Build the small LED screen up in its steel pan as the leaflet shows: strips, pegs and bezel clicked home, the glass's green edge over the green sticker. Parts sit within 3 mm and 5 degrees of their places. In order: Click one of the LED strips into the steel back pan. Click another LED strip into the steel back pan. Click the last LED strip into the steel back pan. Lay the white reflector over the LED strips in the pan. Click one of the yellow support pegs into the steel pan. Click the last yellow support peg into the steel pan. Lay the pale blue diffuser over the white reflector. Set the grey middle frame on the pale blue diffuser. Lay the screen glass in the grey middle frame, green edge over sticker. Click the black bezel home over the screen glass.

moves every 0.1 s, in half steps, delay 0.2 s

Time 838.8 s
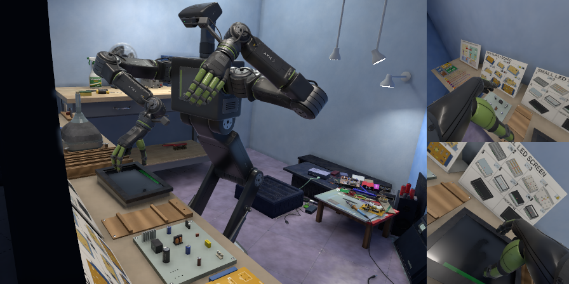C516 R432601518500600500423499436084t515497625i523595626m506596625r490540566l479539560e395520575 L488528468445584500499499600096t515512623i521394624m504394625r487393622l472396602e576533497

R526504474t500503500i500496500m500495500
R551510443e548538457
R561512430t500503500i500496500m500495500e555564455 Le504500502
R559512429t500503500i500496500m500495500e556580462
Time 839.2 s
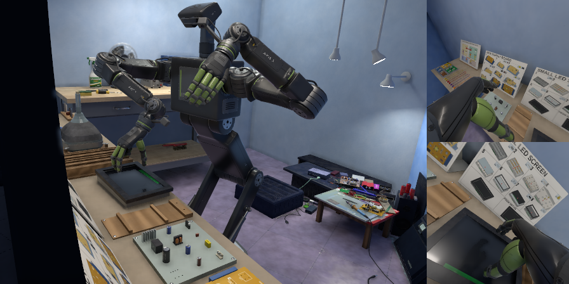C516 R432602517500600500423500436083t515497625i523595626m506596625r490540566l479539560e397521573 L487528468445584500499499600096t515512623i521394624m504394625r487393622l472396602e576533497

R556514430498500499500t500503500i500496500m500495500e560584468
R556512432i500496500m500495500e570580472
R556512432t500503500i500496500m500495500e581576475
R554510436i500496500m500495500e589564478
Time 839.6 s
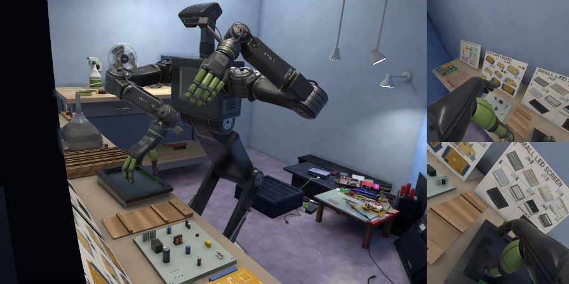C516 R447605499500600501423501436071t515502625i523589626m506588625r490540566l479539560e410536565 L488528468445584500499499600096t515512623i521394624m504394625r487393622l472396602e576533497

R535508462t500503500i500496500m500495500e558538489
Rt500503500i500495500m500495500
R497496501i500495500m500495500
Rt500503500i500495500m500495500
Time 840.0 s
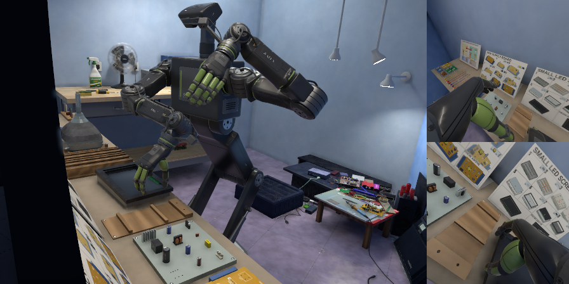C516 R458608487500600501423501436063t515505625i523584626m506582625r490540566l479539560e426549560 L488528468445584500499499600096t515512623i521394624m504394625r487393622l472396602e575533497

Rt500503500i500495500m500495500
Rt500503500i500495500m500495500
Rt500503500i500495500m500495500
Rt500504500i500495500m500495500
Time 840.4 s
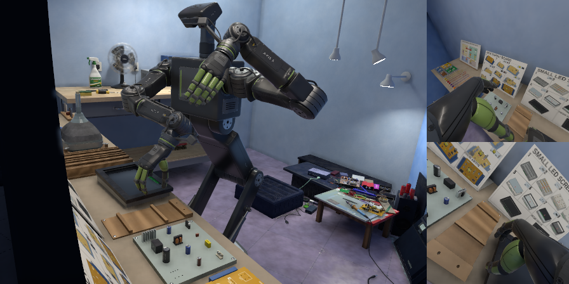C516 R457608487500600500423500436055t515508625i523579626m506577625r490540566l479539560e425549561 L487528468445584500499499600096t515512623i521394624m504394625r487393622l472396602e575533497

Rt500505500i500495500m500495500
Rt500505500i500495500m500495500
Rt500506500i500495500m500495500
Rt500506500i500494500m500495500
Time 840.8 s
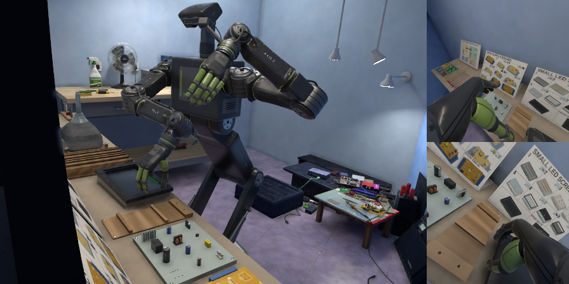C516 R458608487500600500423500436043t515513625i523571626m506569625r490540566l479539560e426549561 L487528468445584500499499600096t515512623i521394624m504394625r487393622l472396602e575533497

Rt500506500i500494500m500495500
Rt500507500i500494500m500495500
Rt500507500i500494500m500495500
Rt500507500i500494500m500495500
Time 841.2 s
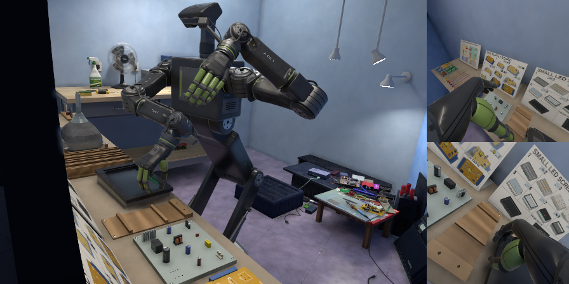C516 R458608487500600500423500436029t515520625i523564626m506563625r490540566l479539560e425549561 L487528468445584500499499600096t515512623i521394624m504394625r487393622l472396602e575533497

Rt500507500i500494500m500495500
Rt500507500i500494500m500495500
Rt500507500i500494500m500495500
Rt500507500i500495500m500495500
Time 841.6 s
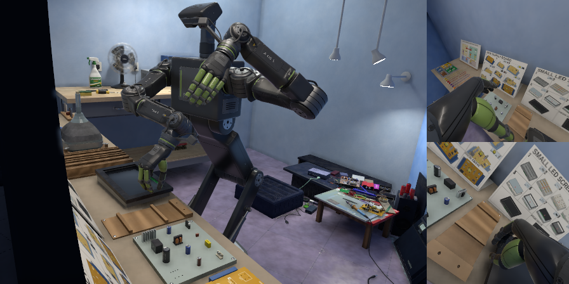C516 R458608487500600500423500436014t515528625i523557626m506557626r490540566l479539560e425549561 L487528468445584500499499600096t515512623i521394624m504394625r487393622l472396602e575533497

Rt500507499
Rt499507499i500498499
Rt499506499
hold
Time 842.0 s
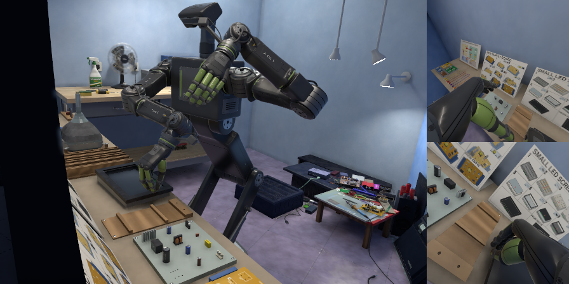C516 R458608487500600500423500436000t516537625i524551626m506551626r490540566l479539560e425549561 L487528468445584500499499600096t515512623i521394624m504394625r487393622l472396602e575533497

Rt501503499i500498499m500498499l500500499
Rt501504498i499496499m500497498r500500497l500500498
Rt500503499i499497500l501500497
Rm500498499r500500497
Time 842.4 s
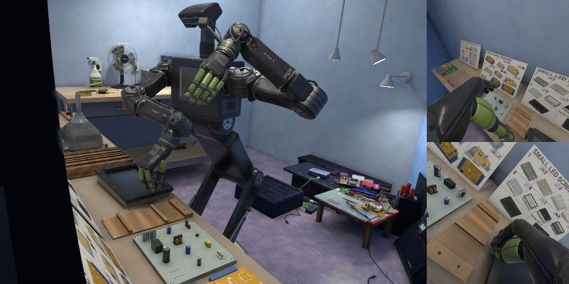C516 R458608487500600500423500436000t515541624i524550625m506550626r490540566l479539559e425549561 L487528468445584500499499600096t515512623i521394624m504394625r487393622l472396602e575533497

R499508502r500501498l500501498
R499522502r500501498e512522503
R501528503l500501499
R501524503r500501499
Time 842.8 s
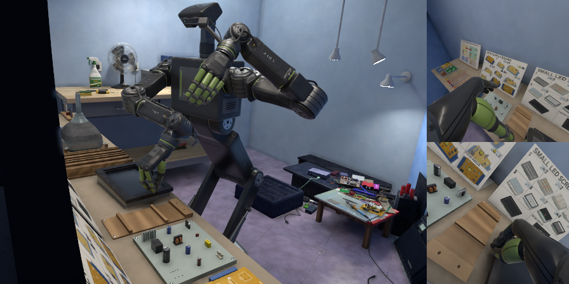C516 R457609487500600500423500436000t515540624i523549625m506550625r490540562l479539556e426549561 L487528468445584500499499600096t515512623i521394624m504394625r487393622l472396602e575533497

R498514506
R494504510
R490498513
R490496515
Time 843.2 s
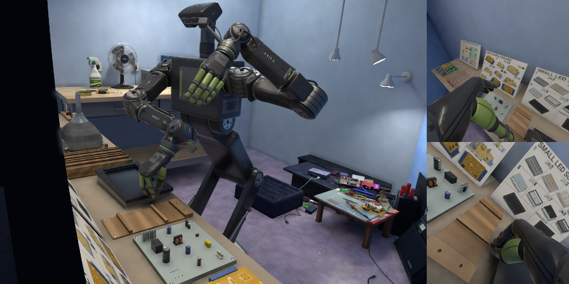C516 R457614487500600500423500436000t515540624i523549625m506550625r490541561l479540555e427553562 L487528468445584500499499600096t515512623i521394624m504394625r487393622l472396602e575533497

R491496511
hold
R500494500t501504499
R504486495
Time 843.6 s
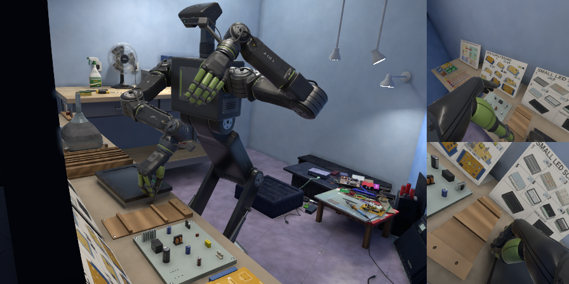C516 R456614489500600500423500436000t515540624i523549625m506550625r490541561l479540555e424554563 L487528468445584500499499600096t515512623i521394624m504394625r487393622l472396602e575533497

R507474494
R505466498
R485464520499500502500
R456464549496500505500e433484522
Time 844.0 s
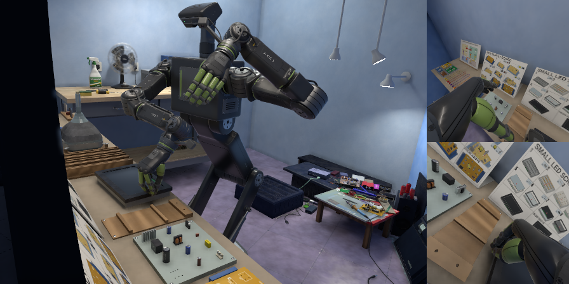C516 R457611488500600500423500436000t515540624i523549625m506550625r490541561l479540555e425553562 L487528468445584500499499600096t515512623i521394624m504394625r487393622l472396602e575533497

R435464571493500506500e413484534
R428466576494500509500e411484544
R430466577494500509500e421486546
R433466574495500507500e426484550
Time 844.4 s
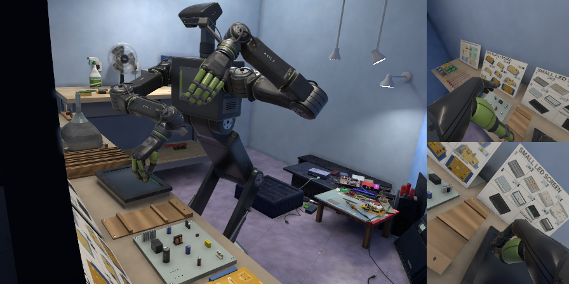C516 R447603498497600497423495436000t515540624i523549625m506550625r490541561l479540555e413549566 L487528468445584500499499600096t515512623i521394624m504394625r487393622l472396602e575533497

R433466574495500507500e428482555
R432466576495500507500e433480559
R449476557498500506500e453486546
R476488527e481492520
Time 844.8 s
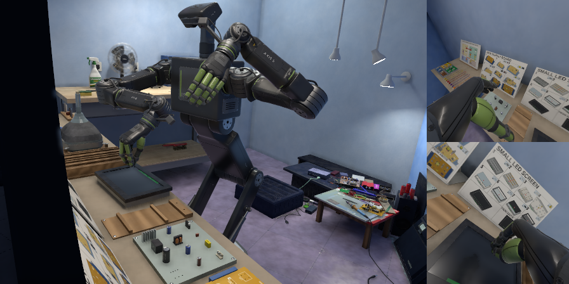C516 R432596513491599492424488436000t515540624i523549625m506550625r490541561l479540555e395546577 L487528468445584500499499600096t515512623i521394624m504394625r487393622l472396602e576533497

hold
hold
hold
hold
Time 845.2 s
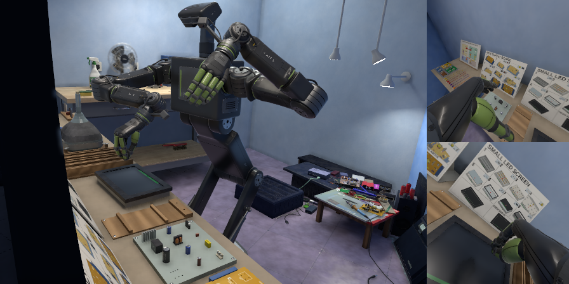C516 R427594518490599491424486436000t515540624i523549625m506550625r490541561l479540555e389544583 L487528468445584500499499600096t515512623i521394624m504394625r487393622l472396602e576532497

Ri500501500
Rt500493502i503516504m500505501r500500501
Rt500468502i505540502m501528503r499500518l502497505
Rt501444495i502566492m501559497r497522546l500503531
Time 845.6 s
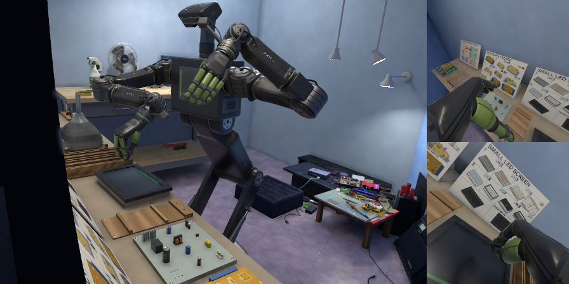C516 R427594518489599492424486436000t515540624i523549625m506550625r490541561l479540555e389544583 L487528468445584500499499600096t515512623i521394624m504394625r487393622l472396602e576532497

Rt499437484i497563482m498565487r496566549l495537549
Ri497543479m497549482r497586524l488578529
Rt499475484i496519485r500566498l490577501
Rt501490492i497507493l497549478
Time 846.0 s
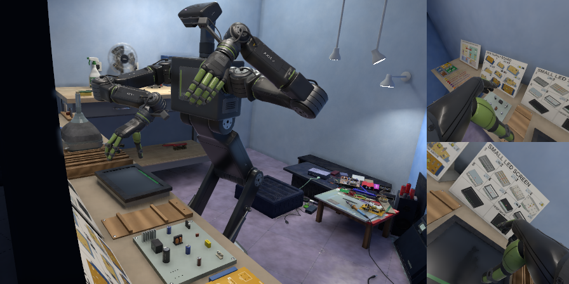C516 R427594518489599492424486436096t515480618i524617619m506613620r487581615l474556601e389544583 L487528468445584500499499600096t515512623i521394624m504394625r487393622l472396602e576532497

Ri498504497m500505496r501510494l500517485
R501508503t501503503i499497503m500499502r500499502l502504496
R510540502504502495500t500506504i500497502m500498501
R517572500508502490500t500503503i500497503m500497503r500497503
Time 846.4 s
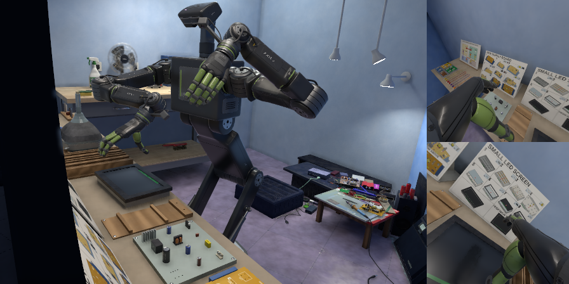C516 R427594518489599491424486436096t515464607i521629608m504629609r487629605l469623586e389544583 L487528468445584500499499600096t515512623i521394624m504394625r487393622l472396602e576532497

R517578500509500489500t500507505i500495503m500497501e516540498
R514564502506500490500t500514508i500492505m500495502e513532499
R512546503505502493500t500498499i500501500m499500500e512524498
R508532501502502494500t500494496i500504498m500502500e510518497
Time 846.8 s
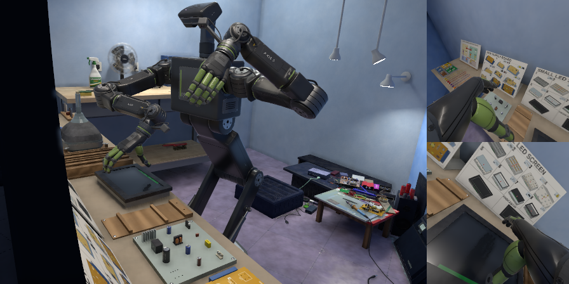C516 R430608518496600498423495436096t515471613i521623612m504625612r487626609l470622587e391551583 L487528468445584500499499600096t515512623i521394624m504394625r487393622l472396602e576532497

R504526502
R501522503i500501499
R501520503
R500528504
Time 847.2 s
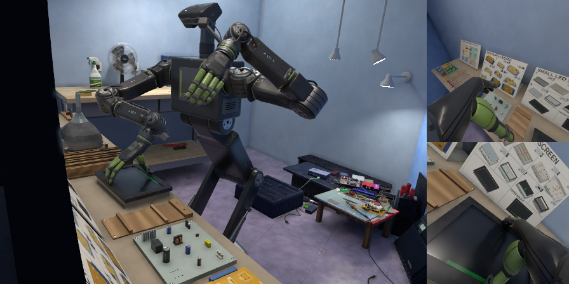C516 R432616518499600499422498437096t515468611i521625611m504626612r487626609l470622587e393555583 L487528468445584500499499600096t515512623i521394624m504394625r487393622l472396602e576533497

R500534504
R500536506
Rt502502502
R499536508t503503503
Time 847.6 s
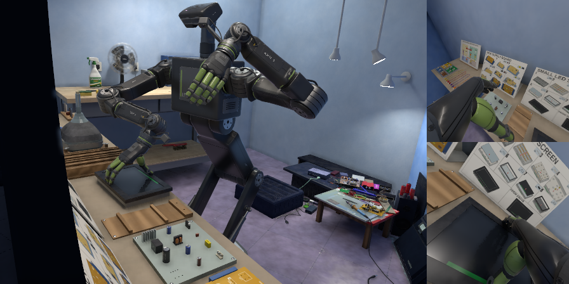C516 R432616517498600498422497437096t513466609i521625611m503626611r487626609l470622587e394556583 L488528469445584500499499600096t515512623i521394624m504394625r487393622l472396602e575533497

Rm502500503
R499532508t503504503m502500503
R499520508t502505503i500498501m501502500
R500504506t501507505i500497502m501500500
R500488506t501508505i500496502e496488498
R500474504m500499501
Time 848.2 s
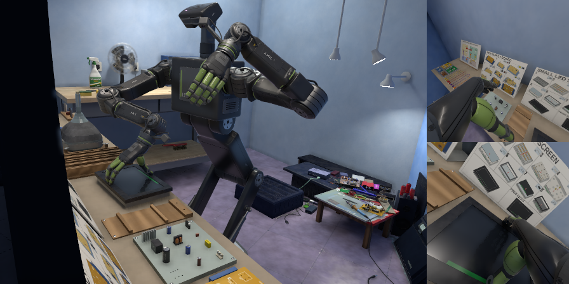C516 R432616518498600498422498437096t514467609i521625611m504627611r487626609l470622587e394556583 L488528469445584500499499600096t515512623i521394624m504394625r487393622l472396602e576533497

R500478504t500505503
Rt500495497i500504498m500500501
Ri500504498m500500501
hold
